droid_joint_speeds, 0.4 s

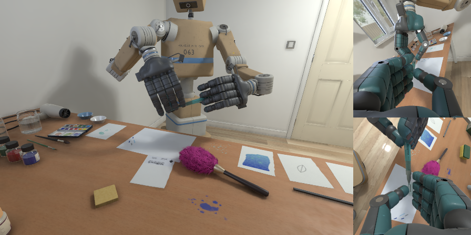R joints 24 48 102 59 -90 37, 588 -366 152, 41 25 -88, 88 -34 32, 7, tips 0 -22 179, 43 11 183, 14 11 183, -14 11 183, -43 11 183. L joints 59 -7 33 84 -76 -31, 614 -230 171, -11 -98 -18, -86 18 -47, 0, tips 0 15 178, 43 -8 183, 14 -8 183, -14 -8 183, -43 -8 183. Torso joints 455. Camera 1158 -595 332, -86 38 -35, 40 92 2

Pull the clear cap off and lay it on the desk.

[-0.10, 0.16, -0.08, 0.15, 0.15, -0.10, 1.00, 0.000, 0.000, 0.000, 0.000, 0.000, 0.000, 0.000, 0.000, 0.000, 0.000, 0.000, 0.000, 0.000, 0.000, 0.000, 0.00, 0.00, 0.00, 0.00, 0.00, 0.00, 1.00, 0.000, 0.020, 0.015, 0.000, -0.009, 0.004, 0.000, -0.008, 0.004, 0.000, -0.009, 0.004, 0.000, -0.011, 0.004, 0.000]
